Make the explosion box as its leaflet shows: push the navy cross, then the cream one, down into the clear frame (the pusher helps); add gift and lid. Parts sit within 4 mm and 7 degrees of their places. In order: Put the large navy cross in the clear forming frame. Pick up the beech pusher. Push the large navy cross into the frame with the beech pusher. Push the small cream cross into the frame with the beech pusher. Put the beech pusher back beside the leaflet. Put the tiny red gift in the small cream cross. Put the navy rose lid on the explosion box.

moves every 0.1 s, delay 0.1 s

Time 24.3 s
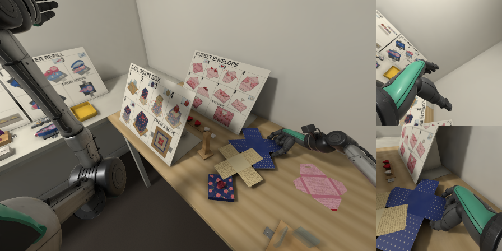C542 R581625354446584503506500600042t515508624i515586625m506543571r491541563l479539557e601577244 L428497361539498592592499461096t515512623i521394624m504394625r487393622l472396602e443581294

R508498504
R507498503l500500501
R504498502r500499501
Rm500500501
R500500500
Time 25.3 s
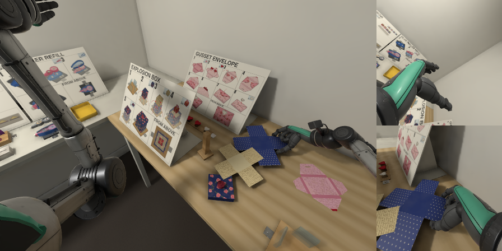C542 R587623356446584503506500600042t515508624i515586625m506543573r491540565l478540558e601575248 L428497361539498592592499461096t515512623i521394624m504394625r487393622l472396602e443581294

R518495508
R517488506
R514480503
R509471498e512488496
R505466492500501500500
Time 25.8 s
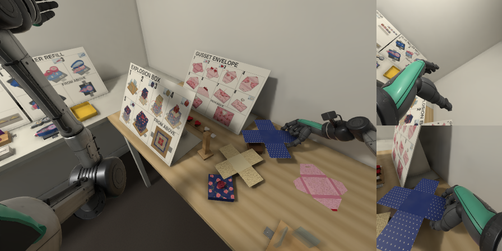C542 R595617360446584503506500600042t515508624i515586625m506543573r491540565l478540558e600571253 L428497361539498592592499461096t515512623i521394624m504394625r487393622l472396602e443581294

R500470477500506500500
R494478463499511500500
R490483454499514501500
R488485450499515501500
R488489456499513501500
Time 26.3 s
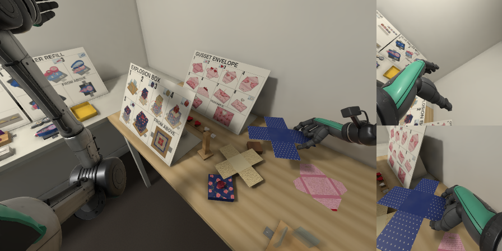C542 R594604343448585512524501597042t515508624i515586625m506543573r491540565l478540558e613568233 L428497361539498592592499461096t515512623i521394624m504394625r487393622l472396602e443582294

R490492467499510501500
R494496480499506501500
R497498492
hold
R500499500500499501500
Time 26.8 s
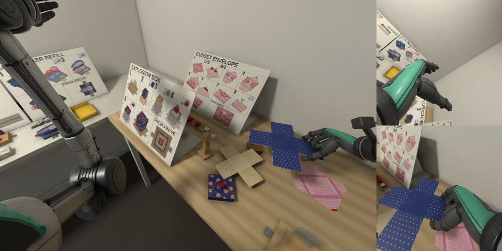C542 R590601331450585518537502593042t515508624i515586625m506543573r491540565l478540558e620561215 L428497361539498592592499461096t515512623i521394624m504394625r487393622l472396602e443582294

hold
hold
R500500500
B498502496
B494508486
B488516473
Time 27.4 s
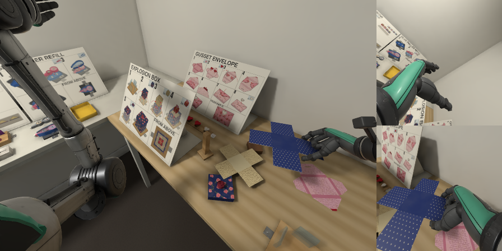C542 R590601331449584518536502593042t515508624i515586625m506543573r491540565l478540558e620561215 L428497361539498592592499461096t515512623i521394624m504394625r487393622l472396602e443581293

B482523460
B478529449
B475534440
B472538433
B470540430
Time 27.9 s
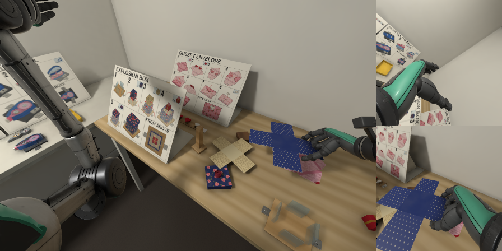C542 R590600331449584518536502593042t515508624i515586625m506543573r491540565l478540558e617561211 L428497361539498592592499461096t515512623i521394624m504394625r487393622l472396602e442582294

B470541430
B472539432
B474536438
R501501502 B477530447
B482524457
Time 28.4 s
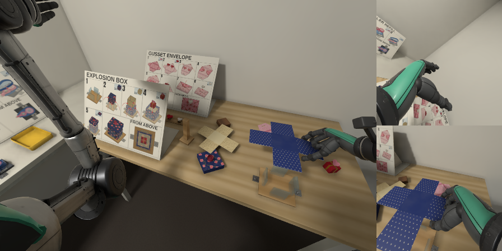C542 R591600331449584518536502593042t515508624i515586625m506543573r491540565l478540558e621561216 L428497361539498592592498461096t515512623i521394624m504394625r487393622l472396602e443582294

B487517469
B492509483
hold
hold
hold
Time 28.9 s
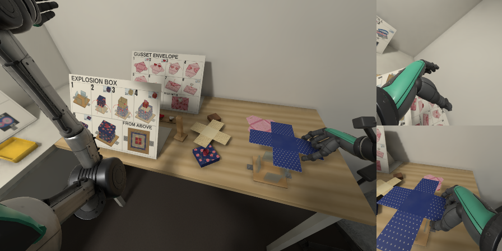C542 R591600331449584518536502593042t515508624i515586625m506543573r491540565l478540558e621561216 L427497361539498592592498461096t515512623i521394624m504394625r487393622l472396602e444582294

hold
hold
hold
hold
hold
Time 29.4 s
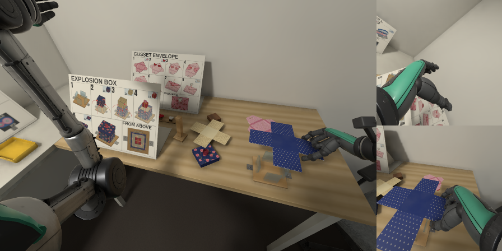C542 R590600331449584518536502593042t515508624i515586625m506543573r491540565l478540558e620561216 L428497361539498592592498461096t515512623i521394624m504394625r487393622l472396602e443582294

hold
hold
R494504493501497500500
R489508486501494499500
R487509483501493499500
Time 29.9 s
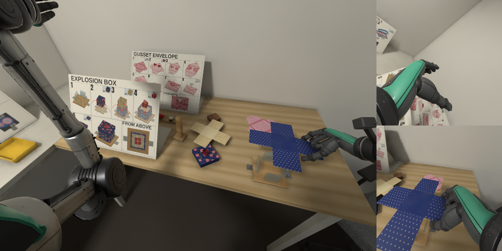C542 R590601330449584517534501594042t515508624i515586625m506543573r491540565l478540558e620560215 L428497361539498592592499461096t515512623i521394624m504394625r487393622l472396602e443582294

R488508485501493500500
R493505491
hold
hold
hold
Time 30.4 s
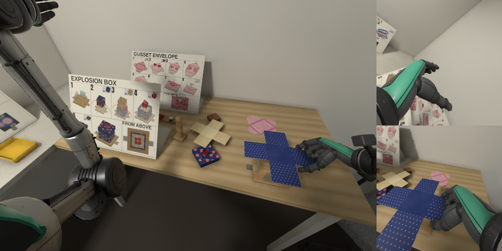C542 R585605324448584514526500597042t515508624i515586625m506543573r491540565l478540558e621558211 L428497361539498592592499461096t515512623i521394624m504394625r487393622l472396602e443582294

R498508500500501500500
R498517499501502499500
R498522498501502499500
R499523499501502500500
R499520500
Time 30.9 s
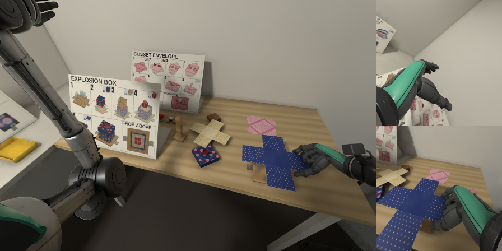C542 R584612324449585516528499596042t515508624i515586625m506543573r491540565l478540558e620560210 L428497361539498592592499461096t515512623i521394624m504394625r487393622l472396602e443582294

R500515500
R500508500
hold
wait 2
Rt500501500i500499500
Rt500501500i500499500
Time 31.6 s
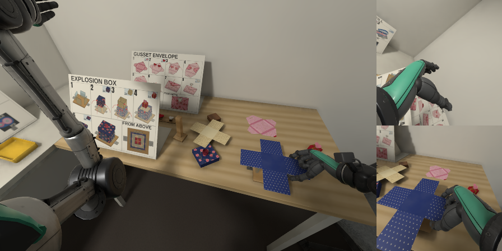C542 R584617324449584517529499596042t515507624i515586625m506543573r491540565l478540558e619563210 L428497361539498592592499461096t515512623i521394624m504394625r487393622l472396602e443582294

Rt500499500i500501500
Rt500498500i500502500
Rt500497500i500503500
Rt500497500i500503500
Rt500492500i500508500r500500501
Rt500488500i500512500m500500501l500500501
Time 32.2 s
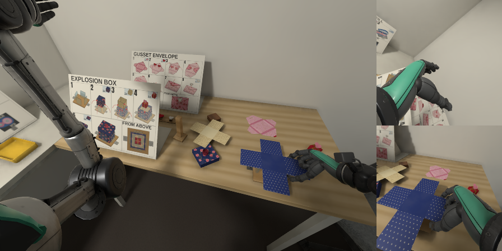C542 R584617324449584517529499596048t515504624i515590625m506543573r491540565l478540558e619563210 L428497361539498592592499461096t515512623i521394624m504394625r487393622l472396602e443582294

hold
hold
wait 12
R500496500
R500489500
R500482500
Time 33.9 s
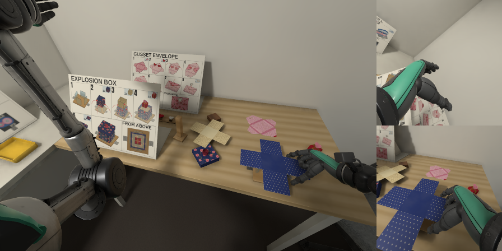C542 R584617324449584517529499596065t515492624i515601625m506543574r491540565l478540559e619563210 L428497361539498592592499461096t515512623i521394624m504394625r487393622l472396602e443582294

R500477499
R500476499
R499480500
R500487501
R500494500
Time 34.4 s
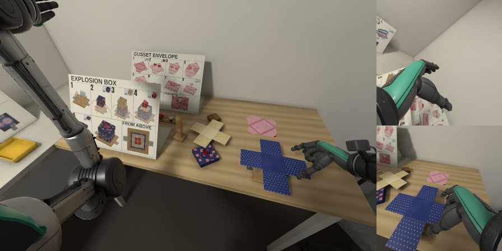C542 R584606324449584517529498596065t515492624i515601625m506543574r491540565l478540559e621558210 L428497361539498592592499461096t515512623i521394624m504394625r487393622l472396602e443582294

hold
hold
hold
R488499506t500508501i500492501
R476497512500501500500t500513501i500487501
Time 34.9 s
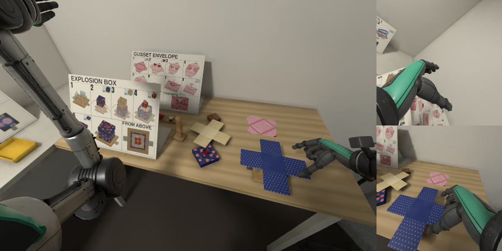C542 R584605324449584517529499596064t515493624i515601625m506543574r491540565l478540559e621558210 L428497361539498592592499461096t515512623i521394624m504394625r487393622l472396602e443582294

R465495518500502501500t500513500i500488500
R457494522500503501500t500510500i500490500
R450493525501503501500t500510500i500490500
R446492527501503502500t500502500i500498500
R444492528500503502500t501505500i501496500m500500498r499501498l501500498
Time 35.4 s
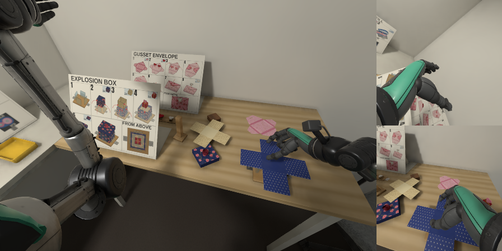C542 R561602335448583519533499594036t515511625i515581626m506543574r491540565l478540559e614572222 L428497361539498592592499461096t515512623i521394624m504394625r487393622l472396602e443582294

R443492528501503501500t500502500i500497500m500500501r500500501l501499500e468520544
R444492528501503501500t500503500i500496500m500500501r500500501
R444492527501503502500t500503500
R444492527501503502500t500504499i500495499m500500499
R444492527501503501500t500501500i500499500m500501500
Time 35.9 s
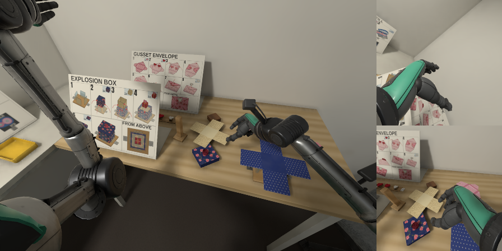C542 R530598350446581523538500593031t515515625i515578626m506543574r490540566l479539559e595583245 L428497361539498592592499461096t515512623i521394624m504394625r487393622l472396602e443581294

R444492528501503501500t500501500e456498537
R444492528501503502500m500500501e456493535
R449493525501503502500
R456494522500503501500
R465496517500503501500
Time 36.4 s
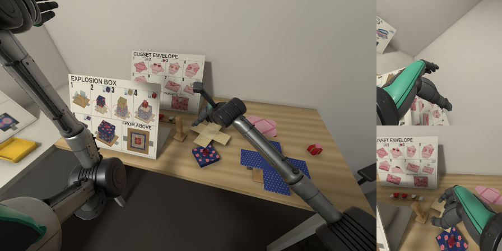C542 R501594364445580526542500591029t515517624i515577626m506544574r490540566l479539559e571581264 L428497361539498592592498461096t515512623i521394624m504394625r487393622l472396602e443582294

R474497513
R486499507
hold
hold
R501500500
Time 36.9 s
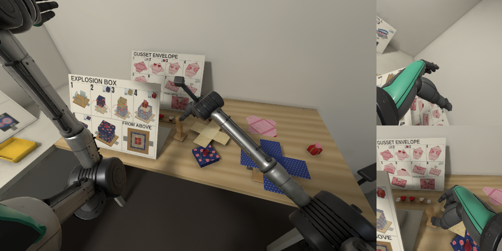C542 R491592369445579527544500590029t515517624i515577626m506544575r490540566l479539559e559578270 L428497361539498592592499461096t515512623i521394624m504394625r487393622l472396602e443582294

R500501500
R496506502
R492512504500501500500e499496503
R489517505500502500500e499492506
R488519506e496492506
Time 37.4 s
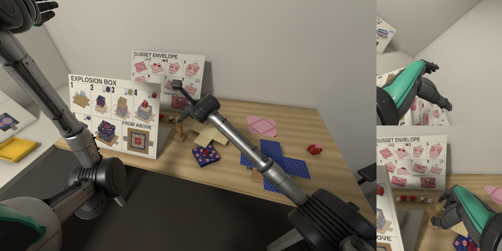C542 R488597370446579528546500589029t515517624i515577626m506544575r490540566l479539559e558576271 L428497361539498592592499461096t515512623i521394624m504394625r487393622l472396602e443581294

R488516506500501501500e495491507
R491511505e497491507
R496506503e499494504
hold
hold
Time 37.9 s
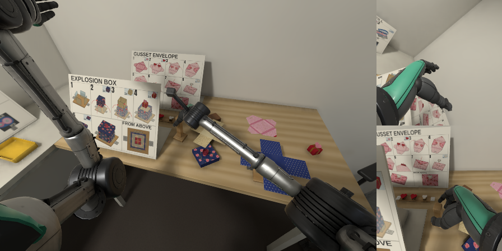C542 R484603372445579528546500589029t515517624i515577626m506544575r490540566l479539559e557573273 L428497361539498592592499461096t515512623i521394624m504394625r487393622l472396602e443582294

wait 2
Rt500503500i500496500
Rt500505500i500494500
Rt500505500i500494500
Rt500504500i500494500
Rt500504500i500494500
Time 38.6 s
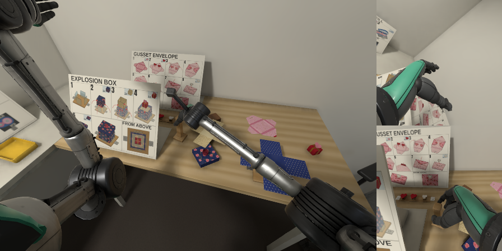C542 R484603372445579528546500589021t515521624i515571626m506543574r490540566l479539559e557573273 L428497361539498592592499461096t515512623i521394624m504394625r487393622l472396602e443582294

Rt500504500i500493500
Rt500504500i500493500
Rt500505500i500493500
Rt500505500i501493500
Rt500502500i500496500
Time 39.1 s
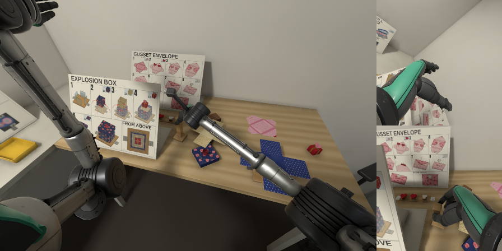C542 R484603372445579528546500589011t515527625i515562626m506543574r490540566l479539559e557573273 L428497361539498592592499461096t515512623i521394624m504394625r487393622l472396602e443582294

Rt500506498i501492497m500500499
Rt501512496i502487495m500500497r500500497l500501498
Rt502517495i503484494l501500497
Rm500500497r500500497l501500497
Rt501517495i502484494m500500497r500500497l501500498
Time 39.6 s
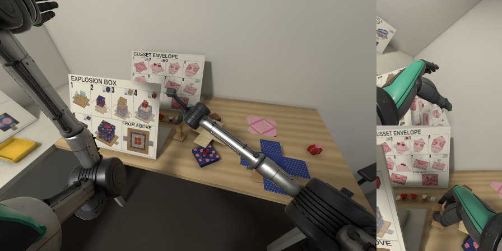C542 R484603372445579528546500589009t515528624i517560626m506544571r490540563l479539556e557573273 L428497361539498592592499461096t515512623i521394624m504394625r487393622l472396602e443582294

Rm500500497r500500497l500500498
Rm500500497r500500497l500500498
hold
Rm500500497r500501497l500501498 Li499500500m500507500r500502500
Li497500500m500533494r500520501l501508504
Rm500500497l500501498 Li495500500m501555473r501551487l503537506
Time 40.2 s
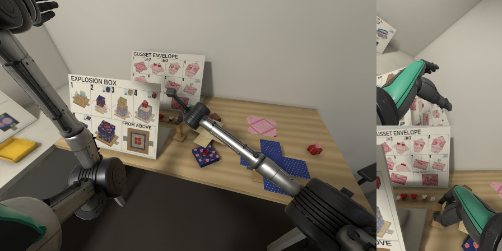C542 R484603372445579528546500589009t515528624i516559626m506544567r491540558l479540553e557573273 L428497361539498592592499461096t515512623i520394624m504400625r487395622l472396602e443582294

Rt502516496m500500497r499501499 Lm502549457r502561457l507560486
Li497500500m502525462r502539448l506551460
Lm501507480r502513465l507523456
Rt502517495m500501499r500501499l500501499 Lm500502493r501501486l501504475
Lm500500495r500500495l500500492
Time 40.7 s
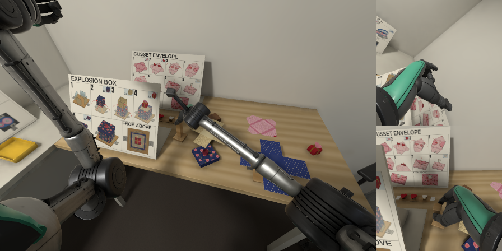C542 R484603372445579528546500589009t515528624i516559626m506544563r490541557l479540552e556573273 L428497361539498592592499461071t515512623i515395624m506456579r490460571l479462571e443582294

R500497500 Ll500500498
R500488499e505493504 Ll500500498
R503478498e512486507 Ll500500498
R514469494500498498500e522487505
R526465487499496497500e531490500 Ll500500499
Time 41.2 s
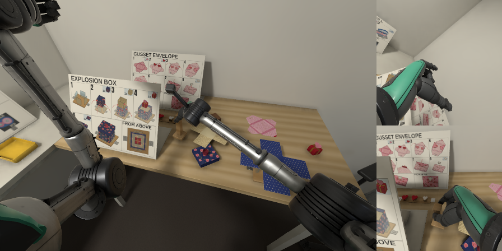C542 R485598372445579529547500588009t515528624i516559626m506545563r490542556l478541551e559570275 L428497361539498592592499461072t515512623i515395624m506456574r490460566l479462561e443581294

R538467481498495497500e541493494
R545470477498493497500e544496488
R548473476498492497500e543499483
R549473476497492497500
R550474477497494496500
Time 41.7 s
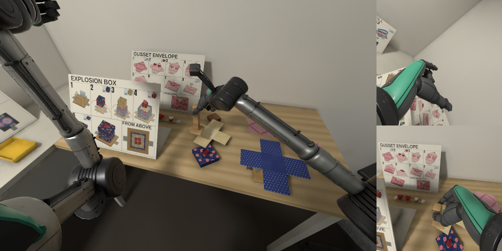C542 R505582362447582522538500593009t515528624i516559626m506545563r490542556l478541551e579567271 L428497361539498592592499461072t515512623i515395624m506456574r490460566l479462560e443581294

R551477480496495497500
R553489484495499499500
R555501486496502501500e532497473
R554509479498500503500e536501461
R552511470501497504500e537502450
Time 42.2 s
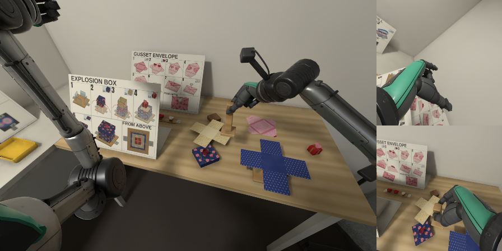C542 R533574352449585514534504594009t515528624i516559626m506545563r490542556l478541551e599564260 L428497361539498592592499461072t515512623i515395624m506456574r490460566l479462560e443582294

R550512465503495504500e536499443
R548511465503495503500
R544511467503495503500
R540509471503495503500
R532507478502497502500
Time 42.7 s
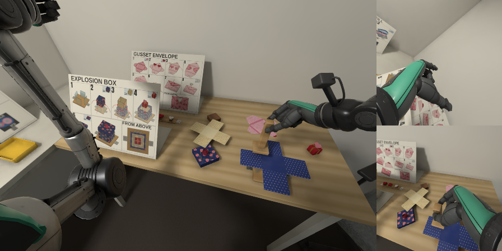C542 R559580335443581514526502596009t515528624i516559626m506545563r490542556l478541551e617562231 L428497361539498592592499461072t515512623i515395624m506456574r490460566l479462560e443581294

R522505485501498502500
R511503492
hold
hold
R500500500
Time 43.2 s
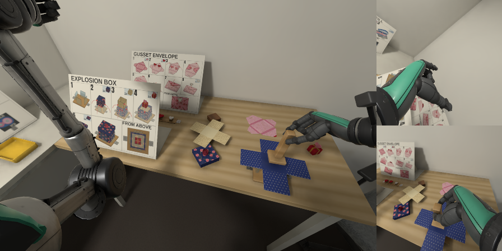C542 R569582328440579513523501597009t515528624i516559626m506545563r490542556l478541551e622556218 L428497361539498592592499461072t515512623i515395624m506456574r490460566l479462560e443582294

R500501500
R500507500499501500500
R499514500499502499500
R499517500499502499500
R499516501499502500500
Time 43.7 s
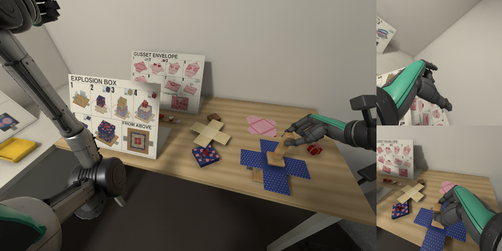C542 R569587328441580513525502597009t515528624i516559626m506545563r490542556l478541551e621558218 L428497361539498592592499461072t515512623i515395624m506456574r490460566l479462560e443581294

R500515500499502500500
R500514499
R500515499
R500516500500501500500
R501516500500501500500
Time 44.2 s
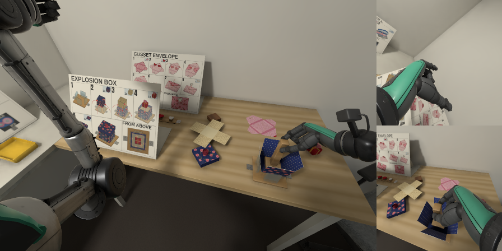C542 R569593328441580514526503596009t515528624i516559626m506545563r490542556l478541551e621559218 L428497361539498592592499461072t515512623i515395624m506456574r490460566l479462560e443582294

R501516500
R500515500
R499514500
R499508500
R500504499
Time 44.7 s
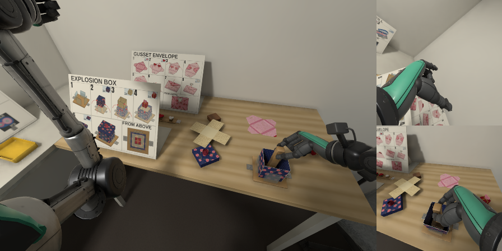C542 R569601329441579514527503596009t516528624i516559625m506545563r490542556l478541551e619562218 L428497361539498592592499461072t515512623i515395624m506456574r490460566l479462560e443581294

hold
hold
R500491500 L509507500498501501500t500497501i500502501e493504496
R500477500 L520515498495501502500e487508492
R500457501 L531523496492502504500e493510489
